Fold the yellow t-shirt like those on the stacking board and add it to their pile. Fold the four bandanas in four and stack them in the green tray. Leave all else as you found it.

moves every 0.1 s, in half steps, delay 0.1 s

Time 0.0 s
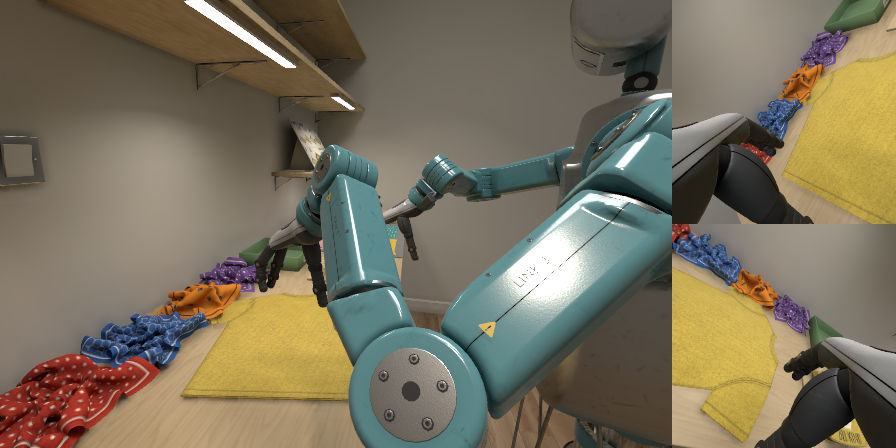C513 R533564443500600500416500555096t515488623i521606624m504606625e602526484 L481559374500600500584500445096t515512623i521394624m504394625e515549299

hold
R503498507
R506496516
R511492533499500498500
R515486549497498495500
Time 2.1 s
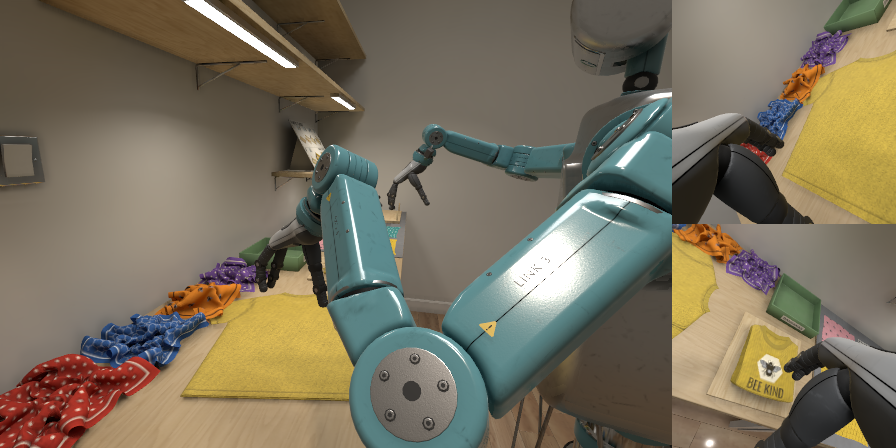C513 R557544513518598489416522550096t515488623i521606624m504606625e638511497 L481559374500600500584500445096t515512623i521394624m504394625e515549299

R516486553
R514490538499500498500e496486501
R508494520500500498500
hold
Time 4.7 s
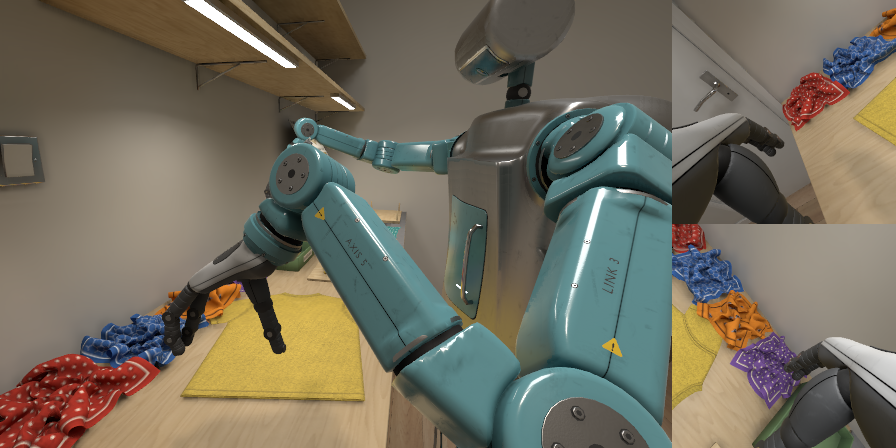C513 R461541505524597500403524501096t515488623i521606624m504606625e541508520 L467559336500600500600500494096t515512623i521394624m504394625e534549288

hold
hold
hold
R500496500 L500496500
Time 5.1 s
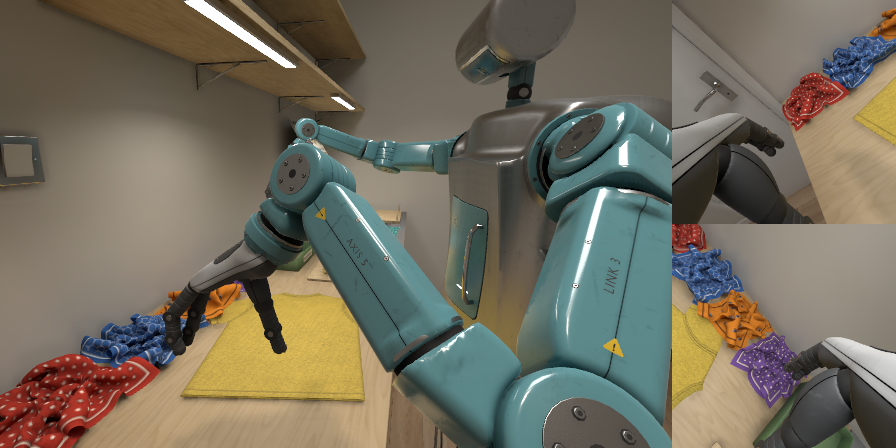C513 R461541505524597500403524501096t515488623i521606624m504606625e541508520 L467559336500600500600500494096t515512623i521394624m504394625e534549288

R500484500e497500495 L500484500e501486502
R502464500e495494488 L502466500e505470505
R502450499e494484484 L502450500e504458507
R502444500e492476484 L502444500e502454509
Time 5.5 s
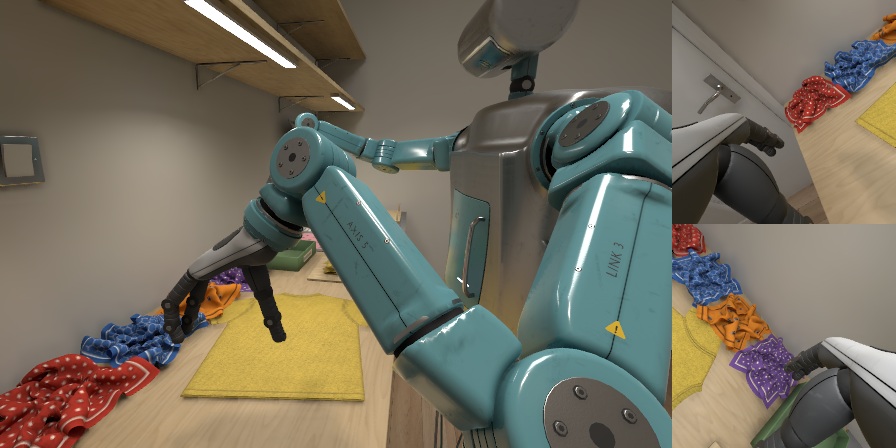C513 R461536505524597499403524501096t515488623i521606624m504606625e540507519 L467554336500600500600500494096t515512623i521394624m504394625e534546289

R498448500e492472484 L498448500e503454507
R498454500e494470484 L498454500e505456505
R500458500e495472486 L500458500e507458506
R498464500e495474485 L500464500e509460506
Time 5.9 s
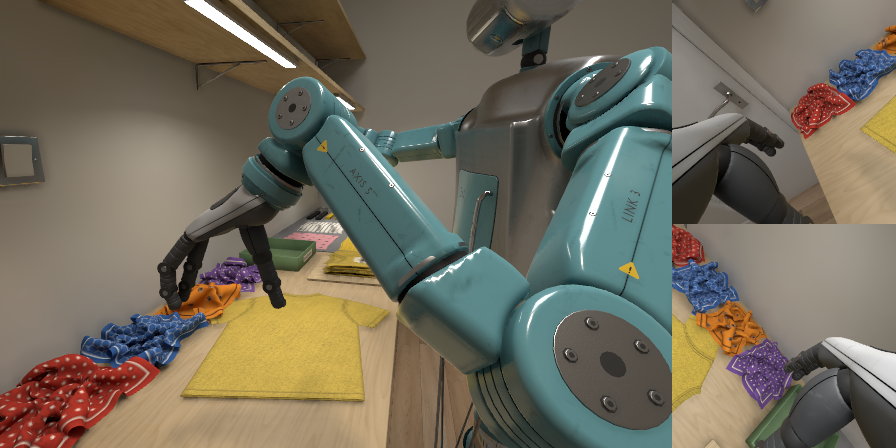C513 R461525505524597499403524501096t515488623i521606624m504606625e538502516 L467543336500600500600500494096t515512623i521394624m504394625e534536290

R498476500e497482485 L498476500e511468505
R498492500e496498489
hold
hold
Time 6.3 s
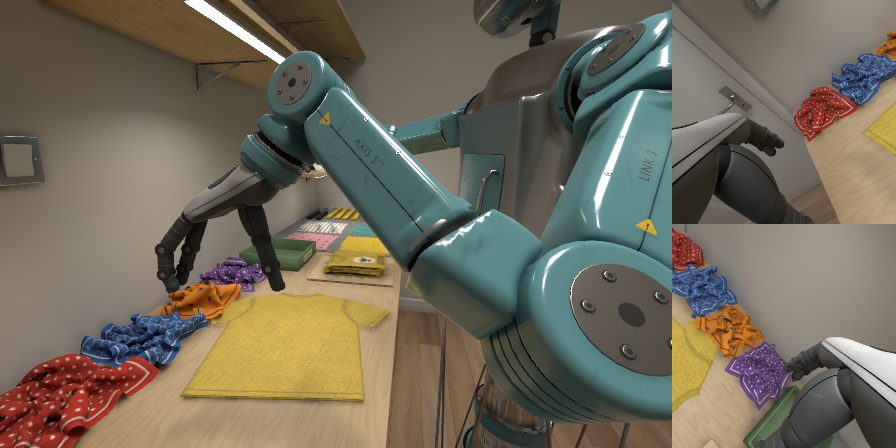C513 R461521505524597499403524501096t515488623i521606624m504606625e538498513 L467540336500600500600500494096t515512623i521394624m504394625e536529291

R500498500
hold
Rt500501500i500499500m500499500 Lt500499500i500501500m500501500
R505502495t500506501i500494501m500493500 L503500505t500494501i500506501m500507500
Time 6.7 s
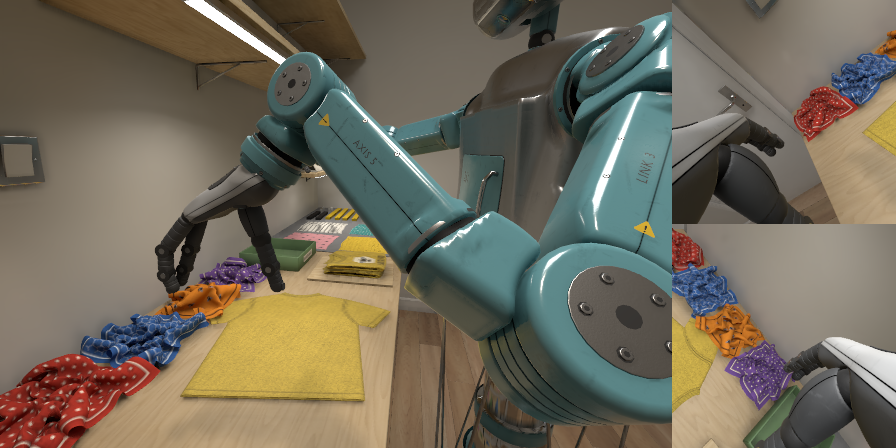C513 R461521505524597500403524501096t515488623i521606624m504606625e537499513 L467539336500600500600500494096t515512623i521394624m504394625e536530291

R511506486t500511501i500489501m500488500 L507502512t500489501i500511501m500512500
R523514475500500502500t500515501i500486501m500488500 L517504523t500485501i500514501m500512500
R531520464499500504500t500513500i500488500m500488500 L523506532t500487500i500512500m500512500
R542528454499500504500t500512500i500489500m500488500 L529510542t500488500i500511500m500512500
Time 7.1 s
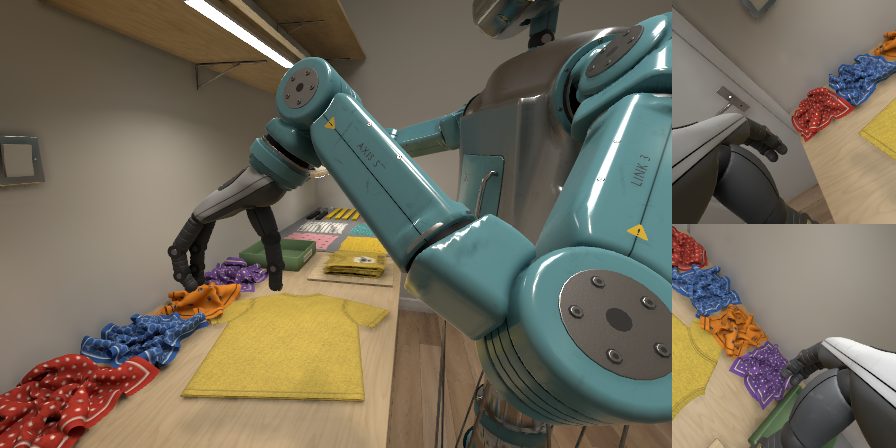C513 R464523503524597500403524501082t515499624i521594626m504596625e540500514 L469540338500600500600500494082t515501624i521406626m504404625e536530292

R549532448501500504500t500512500i500489500m500488500 L534514549500498500500t500488500i500511500m500512500
R554538445501500504500t500507500i500489500m500488500 L537518552t500493500i500511500m500512500
R557542444499500506500t500505500i500496500m500495500 L537520550t500495500i500504500m500505500
R556546446499500506500t500503500i500496500m500495500 L537526550t500497500i500504500m500505500
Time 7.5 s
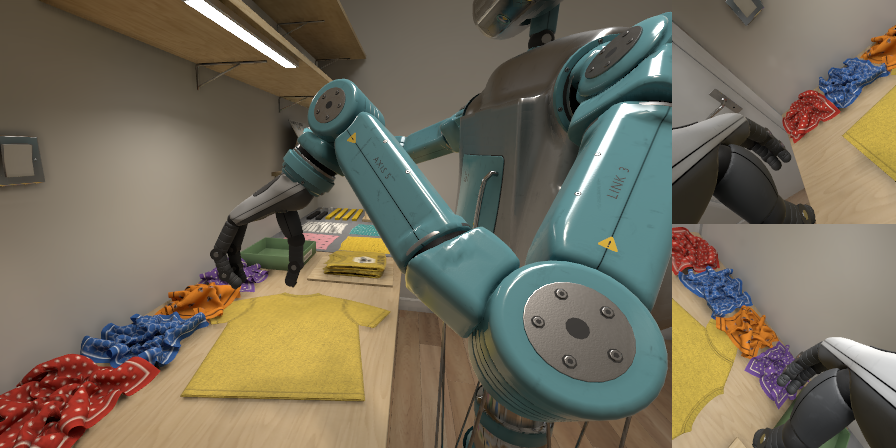C513 R473529492520598500402520501054t515513624i521580626m504581625e548506518 L475543348500600500600500495054t515487624i521420626m504419625e535534297

R556546447499500504500t500503500 L536528548t500497500
R553548449499500504500t500499500i500499500m500499500 L536532546500498500500t500501500i500501500m500501500
R553552451499500506500t500507499i500495499m500497499 L534536545t500493499i500505499m500503499
R554554453499500506500t500502500i500499500m500499500 L533538543t500498500i500501500m500501500
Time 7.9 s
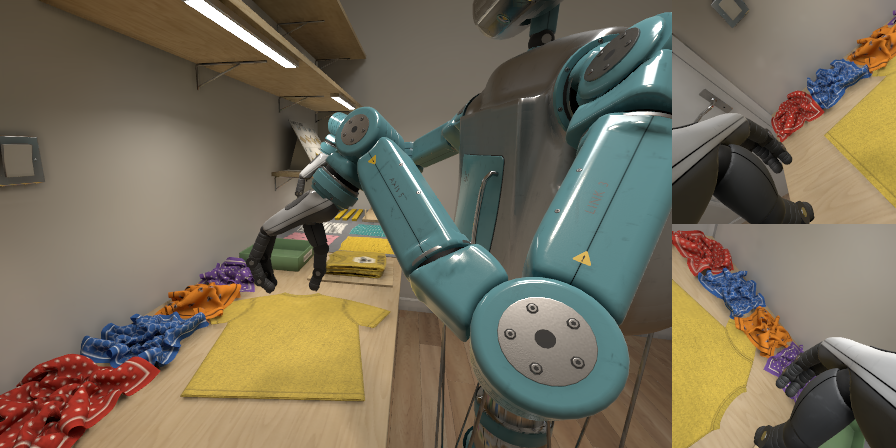C513 R486541480516599500401516501047t515515624i521577626m504577625e558509521 L484550359500600500600500496047t515485624i521423626m504423625e537539302

R553556457499500506500t500506500i500496500m500498500 L533540541t500494500i500504500m500502500
R551558457499500504500t500499500i500502500m500501500 L532544536t500501500i500498500m500499500
R551560459501500504500t500499500 L531548534500498500500
R550562461501500506500i500502500m500501500 L528550531i500498500m500499500
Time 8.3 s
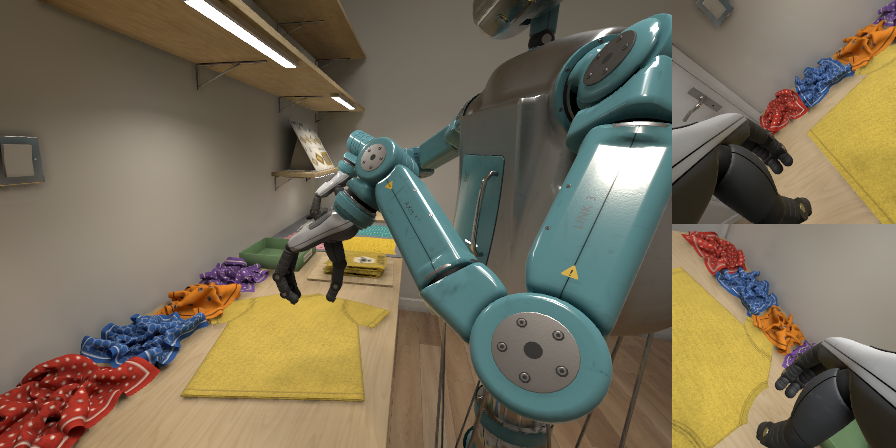C513 R497552471512599500401512501041t515519624i521575625m504576625e565512523 L491558367500600500600500496041t516481624i521425625m504424625e541544307

R550564464499500506500 L528552531
R547566466499500506500 L527554527
R545568466501500506500 L525556524
R545570467501500506500 L522560520500498500500
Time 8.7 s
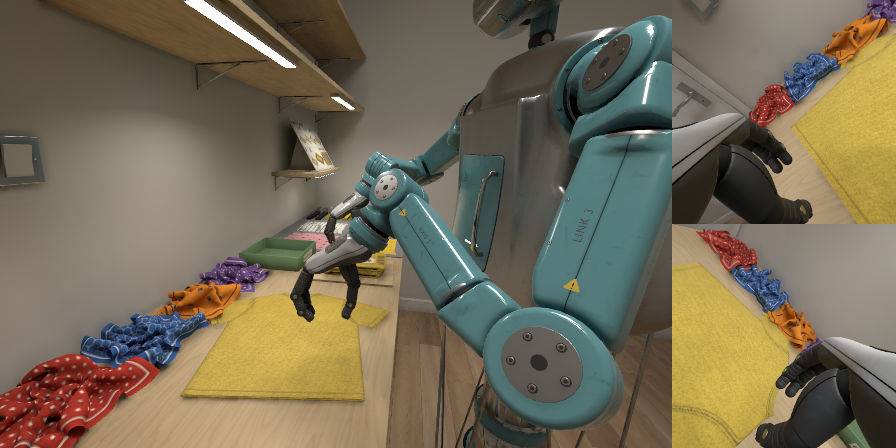C513 R507566463507600500400507502044t515518624i521576625m504576625e572517522 L496569373500600500600500497044t515483624i521424625m504424625e547549310

R544572469501500506500 L523562518
R544574471501500506500 L521562515e527508498
R541574473501500506500 L518562512e523506497
R539576476 L515566508502498500500e526506496
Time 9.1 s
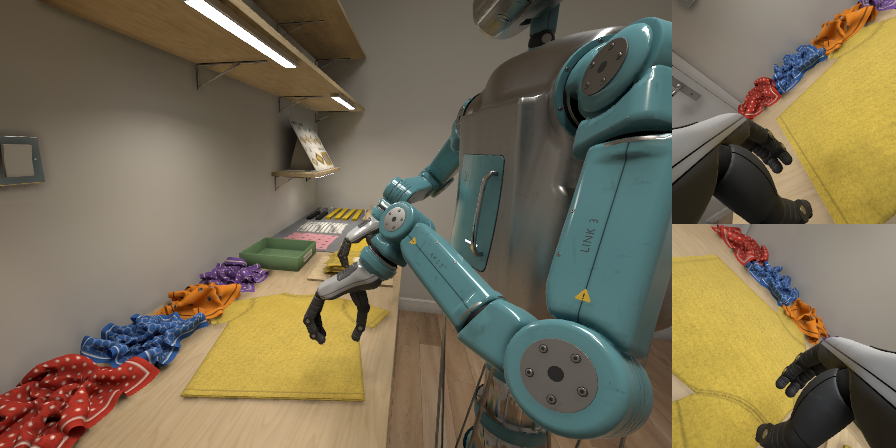C513 R516581457502600500400502502044t515518624i521576625m504576625e578525519 L501582377500600500600500498044t515483624i521424625m504424625e553552311

R537578482499500504500 L514570503
R532572487 L512568501
R528564494 L510564500
R519550496e511512490 L508550500
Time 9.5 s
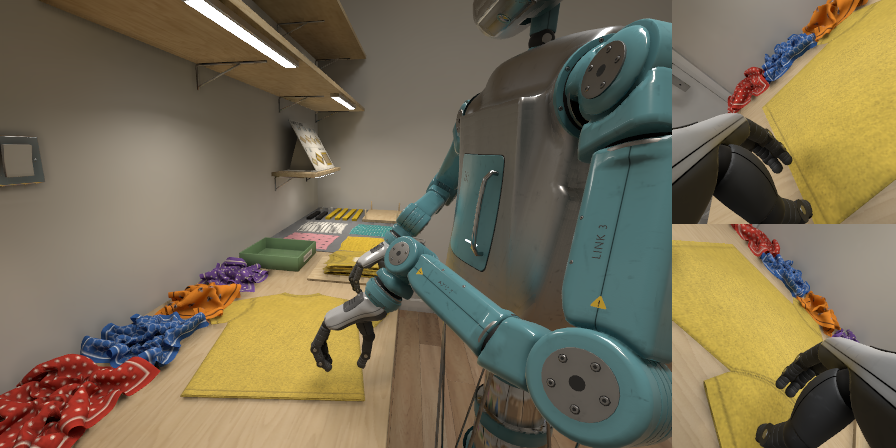C513 R523596453500600500400500502044t515518624i521576625m504576625e586531514 L503596378500600500600500499044t515483624i521424625m504424625e558553310

R513536499 L506536499
R506520499 L502520499
R504506501
hold
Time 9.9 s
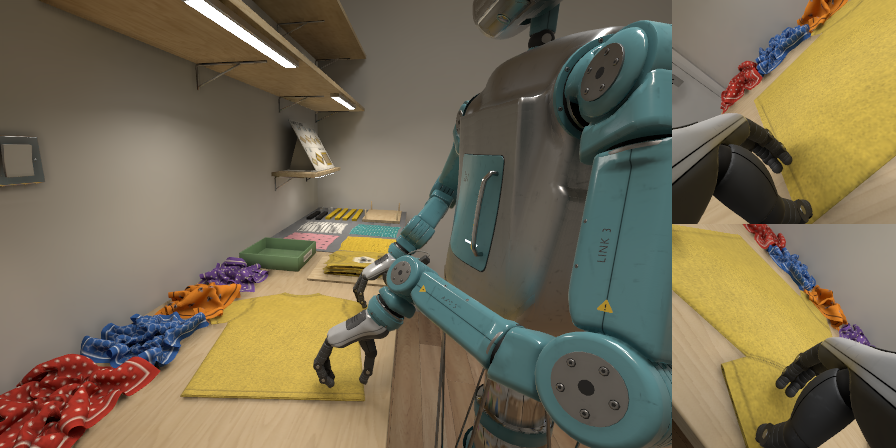C513 R526603453500600500400500501044t515518624i521576625m504576625e588533513 L504603378500600500600500499044t515483624i521424625m504424625e561554310

hold
hold
R498508500 L500508500
R496518501 L498516501498500500500
R496522501 L498522501
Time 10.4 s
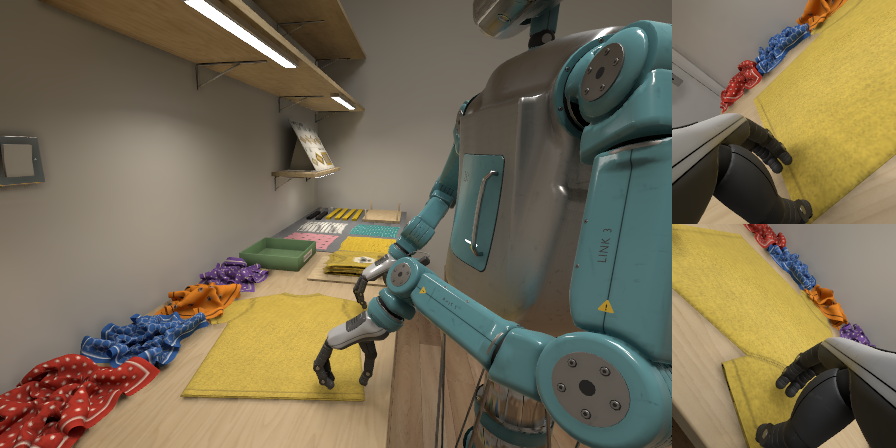C513 R525604453500600500400500502044t515518624i521576625m504576625e588534513 L504604378500600500600500499044t515483624i521424625m504424625e561554310

R498520500 L498520500
R500512500 L500512500
hold
hold
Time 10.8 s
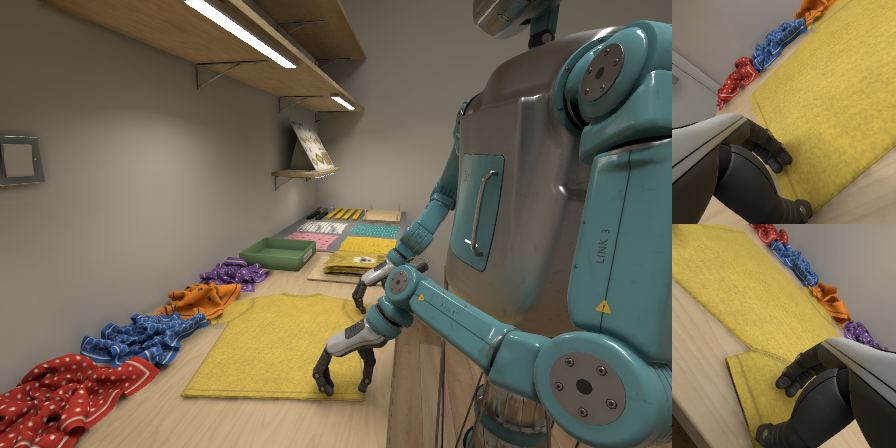C513 R525607453500600500400500502044t515518624i521576625m504576625e588535511 L504607378500600499600500499044t515483624i521424625m504424625e561554311

hold
R500502500 L498502500
R500504500
R500506500 L500504500
R500506500 L500506500
R500506500 L500506500
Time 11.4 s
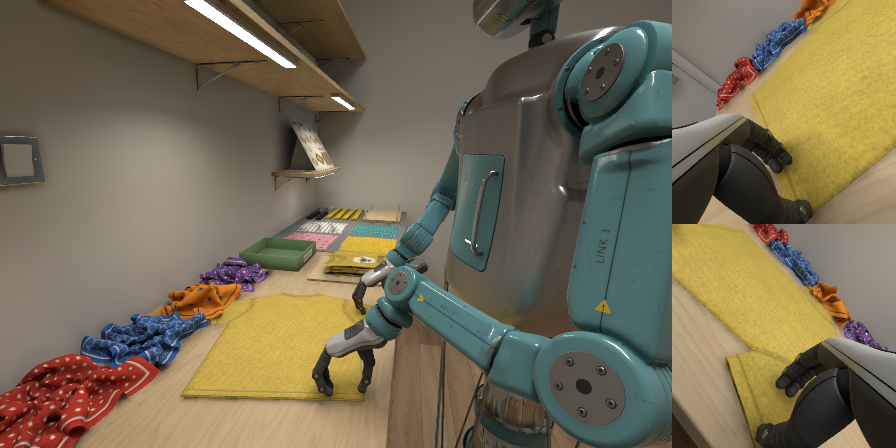C513 R525608453500600500400500502044t515517624i521576625m504576625e588535511 L504608378500600500600500499044t515483624i521424625m504424625e561554311

L500506500
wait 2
L502506500
Ri500501500 Lm500499501
Rm500500501 Lt500500501i501499501
hold
Rt500500501
Li500498500
hold
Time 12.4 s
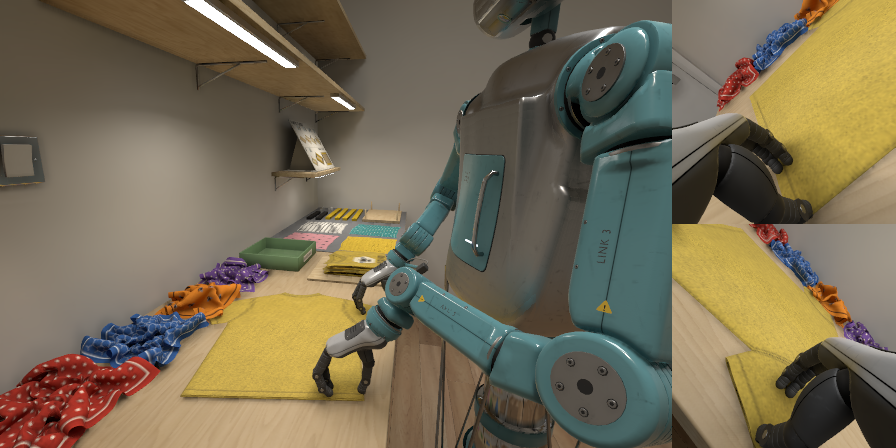C513 R525608453500600500400500502044t515517625i521576625m504576625e588535511 L504608378499600500600501499043t515482625i521425626m504424625e562554312

Rt500503500i500498500m500498500 Lt500497500i500501500m500502500
Rt500507499i500496500 Lt500495499i500504499
R500504500t501514498i500492499m500495499 Lt500491498i500507499m500503499
Rt501517496i500490498m500494498 Lt501488498i500509499m500504499
Rt501516496i500490498m500493498 Lt501489498i500508499
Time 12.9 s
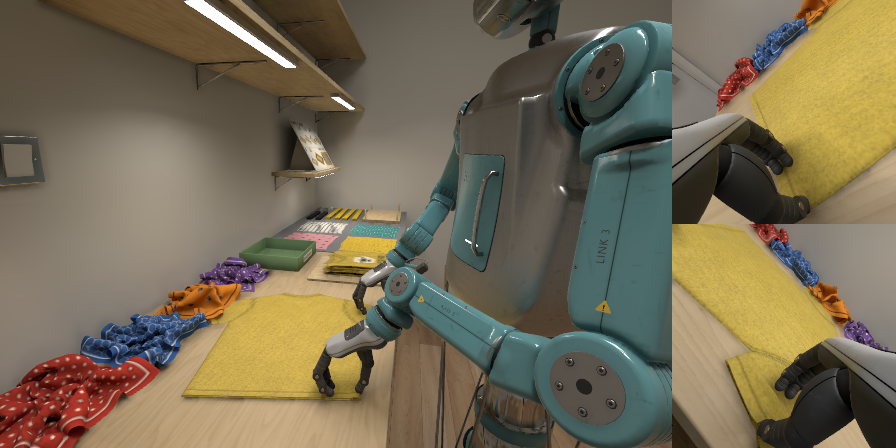C513 R525608453500600500400500502032t515525624i521571625m504573625e588535511 L504608378499600500600501499034t515476624i521428625m504426625e561554312

R502504500i500492498m500494499 Lt501485497i500511498m500506499
R502504500t500502500i500497500m500497500 Lt500490497m500505499
R500504500t500497502i500501501m500499501 L502506499t500497499i500505499m500504500
Rt500495502 Lt500503502i500501501
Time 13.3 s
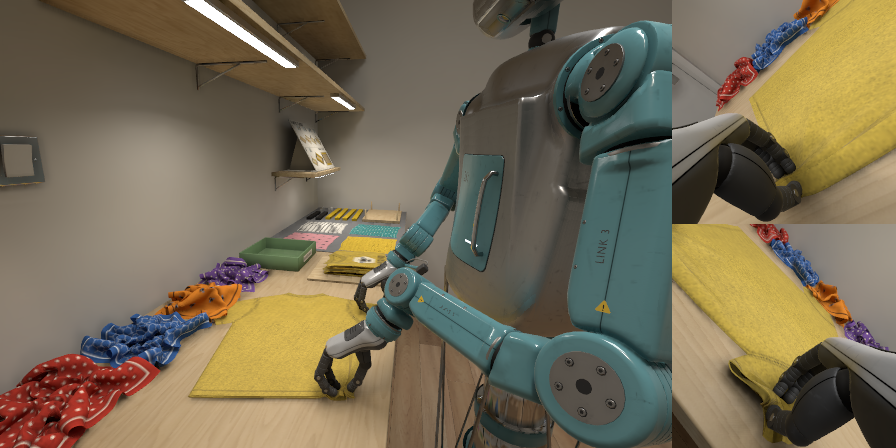C513 R525608453500600500400500502013t516536621i521563623m504566623e588535511 L504608378499600500600501499012t516462621i521438623m504433623e561554312

R500504500t500495502i500503501 L502506499t499506502i500498501m500500501
R500506500i500502501m500500501 Lt499505502
Rt499495502i500502501 L502508499m500500501
R502506500i500502501 Lt500503501i500498501
Rt499495501i500503501m500501501 Lt500504501i500497501
R502506500t500495501i500501501 Lt500505501i500496501
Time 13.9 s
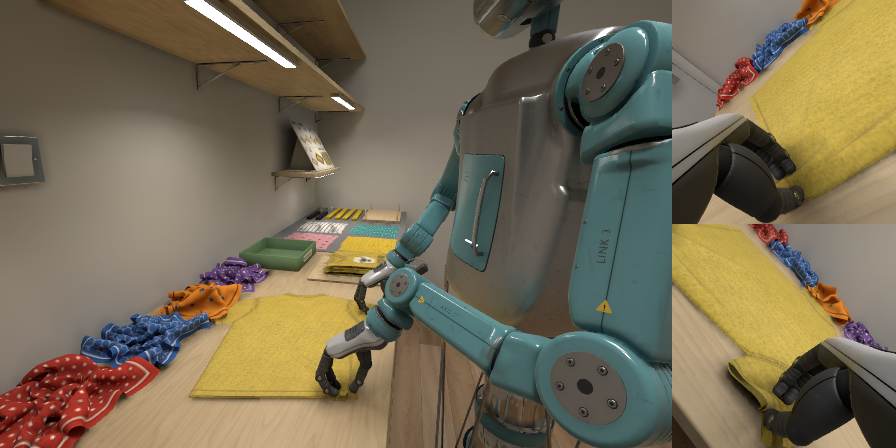C513 R525608453500600500400500502017t516533623i521564625m504565624e588535511 L504608378499600500600501499017t515468623i521438624m504434624e562554312

Rt500494502i500501501 L502506499t500505501i500496501m500500501
Rt500498502i500500501m500499501 Lt500501501i500498501m500501501
Rt500501500i500499500 Lt500498500m500500501
R502506500t501511497i500492498m500496499 Lt501487497i500506499m500503499
Rt502519494i500487496m500493498 Lt502477493i499513496m500507498
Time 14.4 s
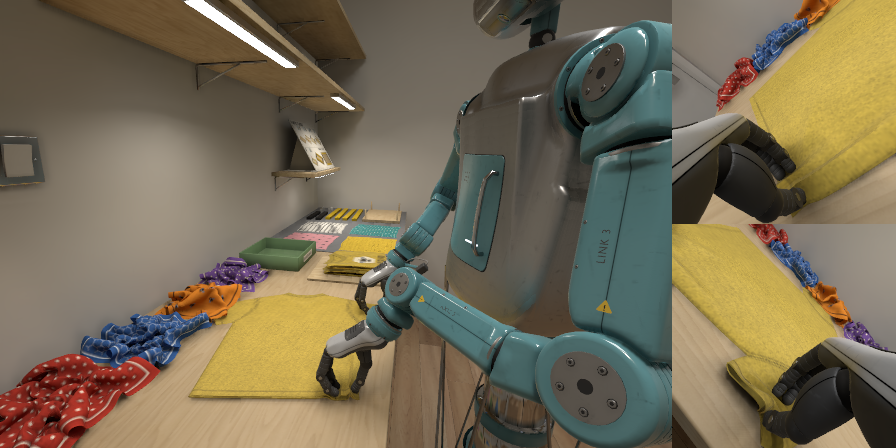C513 R525608453500600500400500502017t515532624i521564625m504565625e588535511 L504608378499600500600501499019t515469624i521436625m504434625e562554312

Rt502519494i500487496m500493498 Lt502476491i499516495m500508497
Rt502519492i499487495m500493498 Lt502480492i499514495m500508498
Rt502519491i499486495m500494498 Lt502482491i500514494m500506498
R500504500t502520491i499485494m500494498 L500506498t502481491i500515494
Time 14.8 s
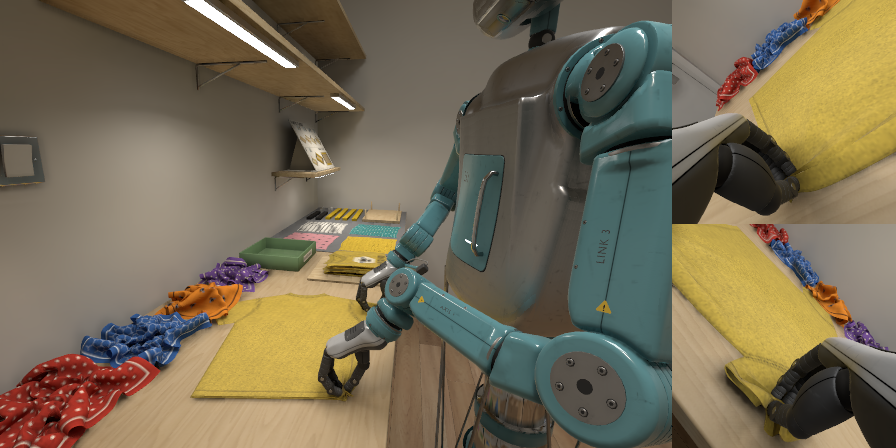C513 R525608453500600500400500502000t516543621i521557624m504557623e588536511 L504608378499600500600501499001t516457621i520442624m504441623e562554312

R500506500i499484494 Lt502481491i500516494m500506498
Rt502521490i499483493m500495498 L500508500t502480491
Lt502480490i499517494m500506498
R500506502502500499500t503521490i500482493m501495499 L502506500t502479490m500507498
Li499517493
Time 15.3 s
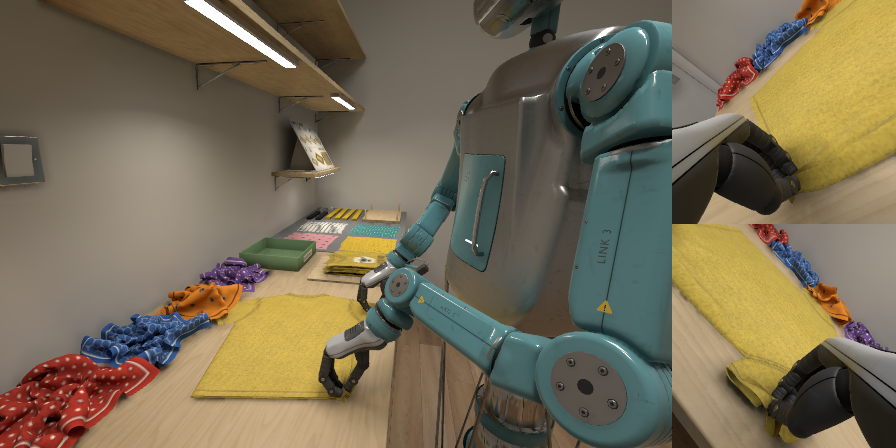C513 R525608453500600500400500501000t516543622i519557624m504554622e588536511 L504608378499600500600501499000t517458622i521443624m504443623e562554312

Rt503522489 Lt502478490
Rt503523489i501482492m500495498 Lt502477489i498518492m501507497
hold
hold
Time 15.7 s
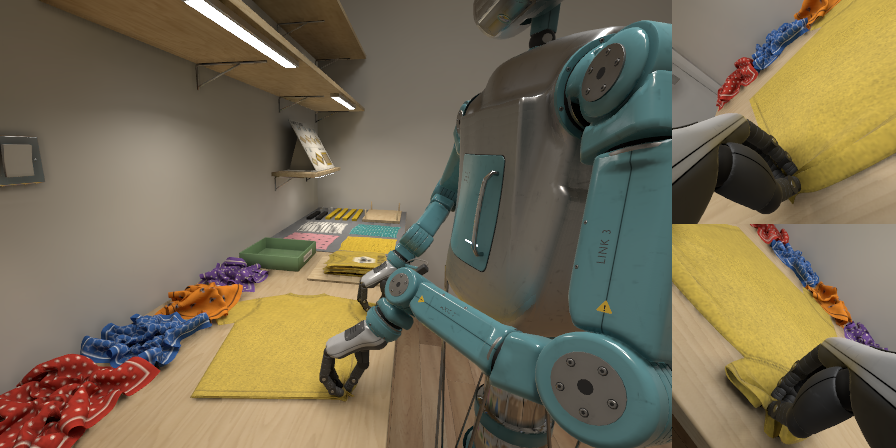C513 R525608453500600500400500501000t516543622i521556624m505553623e588536511 L504608378499600500600501499000t516458622i520443624m504444624e562554312

Rt502523489i497482492m500495498
Rt502523489 L501508496499500498500t504477489
hold
Rt503523489i500481492
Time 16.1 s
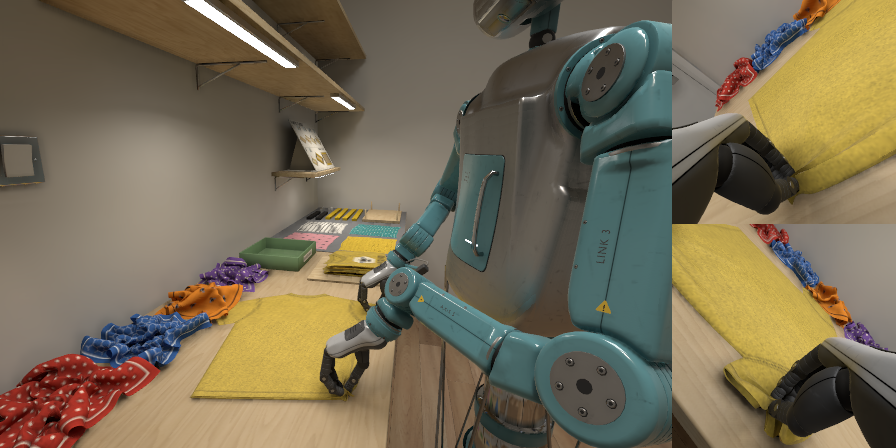C513 R525608453500600500400500501000t515543622i520557625m504553623e588536511 L504608378500600500600500499000t515458622i517442624m504444624e562554312

hold
R503502503 L503502495
R510494502t501524488i493484493m501494497 L506494493
R520484503 L516484492500500498500
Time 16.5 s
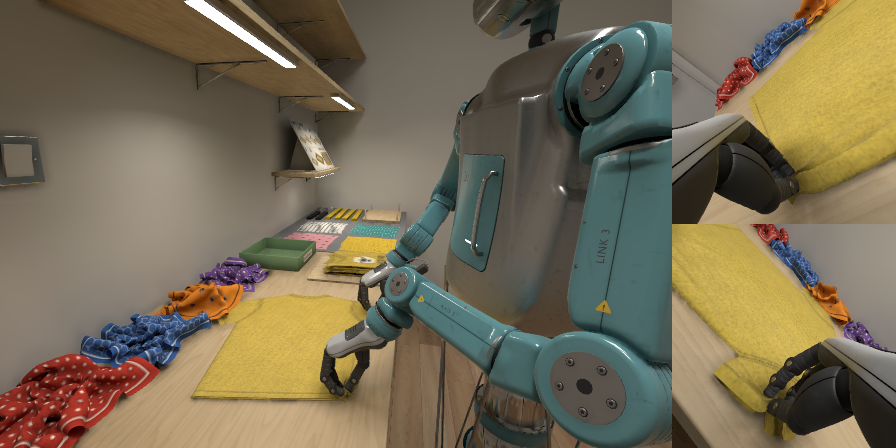C513 R525608453500600500400500501000t517544622i529553624m504553623e588536511 L504608378500600500600500499000t515457622i517442624m504444624e562554312

R534476502 L531478489
R547478501 L545480490
R553486500i493483492 L554486496
R548492499m500493497 L549492501
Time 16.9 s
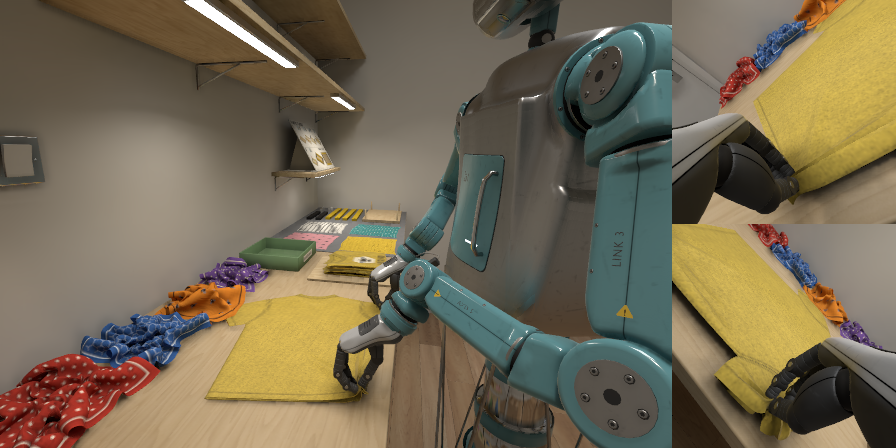C513 R533604453500600500400500501000t516545622i526554625m505553623e591532513 L511604376500600500600500499000t515457622i517442624m504444624e565554308

R535496498 L536496502
R521500499 L522500503
R510502500
hold
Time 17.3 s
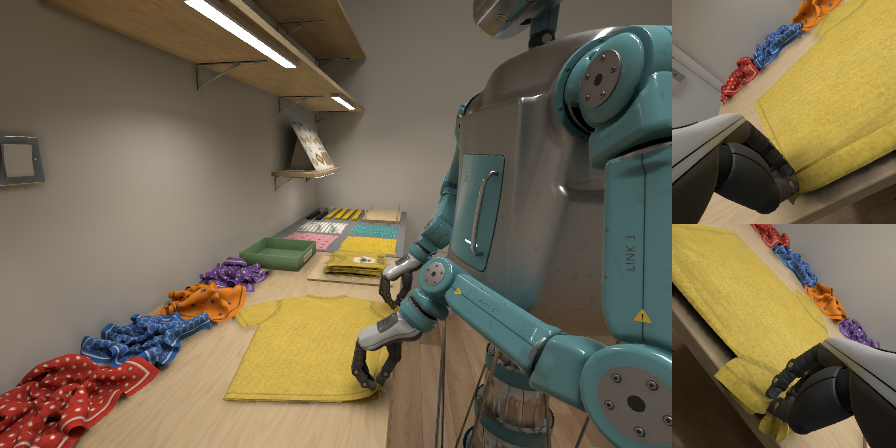C513 R539603453500600501400500501000t516545622i526554625m504553623e596530515 L518603376501600500600499499000t515457622i517442624m504444624e570554307

R500500500 L500500500
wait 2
R506500499498500500500 L506500501
R515500499 L514500501e501498496
R525500498 L526500502
R528496496500500498500 L529498501499500498500
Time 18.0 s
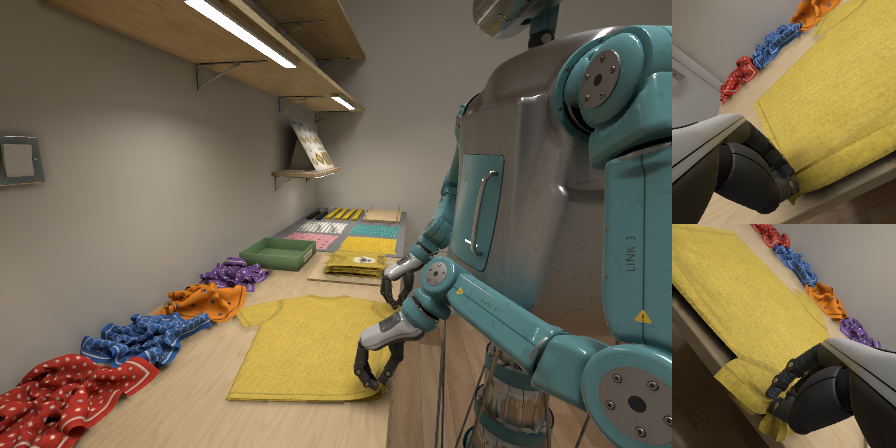C513 R541603453500600500400500502000t516545622i526554625m504553623e596529515 L520603377501600500600499499000t515457622i517442624m504444624e570554307

R509478498500500492500 L518496500500500492500
R487462501499502485500 L502492500499500487500
R471454501500500484500 L491492502499500485500
R463456499500500484500 L489492502500500484500
